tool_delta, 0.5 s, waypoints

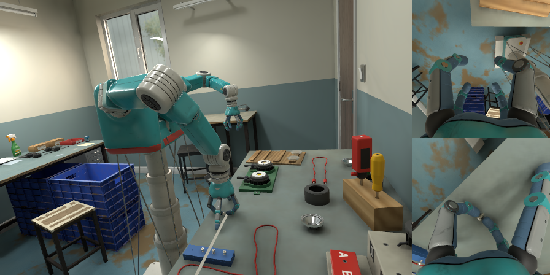R 2 455 779, 0 100 -1, 96 0 -28, 11, tips 0 -12 111, 96 0 109, 0 13 111, -96 0 108. L 124 302 1459, -1 100 0, 41 0 -91, 64, tips 0 39 123, 39 0 123, 0 -38 123, -39 0 123. Base. Camera 453, -3 23 97, 99 13 0

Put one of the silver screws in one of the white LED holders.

R500499502500500500489t500508501m500492501r500500500 L500500500500500500501t500499500i500500500m500500500r499500500 B500500500
